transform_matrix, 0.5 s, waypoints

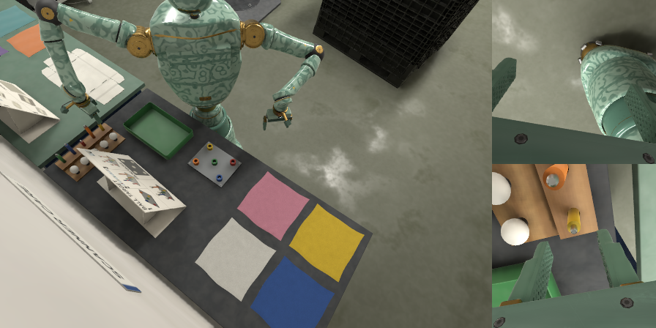R 166 -552 120, -2 1 -100, -72 -69 0, 46. L 322 340 100, 0 0 -100, 0 -100 0, 110. Base. Camera 1107 8 1227, -46 11 -88, 16 99 4
right matrix: 0.695 -0.719 -0.015 0.166 -0.719 -0.695 0.009 -0.552 -0.018 0.005 -1.000 0.120; gripper: 0.046
left matrix: 1.000 0.000 0.000 0.322 0.000 -1.000 0.000 0.340 0.000 0.000 -1.000 0.100; gripper: 0.110
base: 0.000 0.000 0.000

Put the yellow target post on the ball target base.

right matrix: 0.695 -0.719 -0.007 0.167 -0.719 -0.695 0.001 -0.554 -0.005 0.004 -1.000 0.052
left matrix: 1.000 0.000 -0.001 0.322 0.000 -1.000 0.001 0.340 -0.001 -0.001 -1.000 0.100
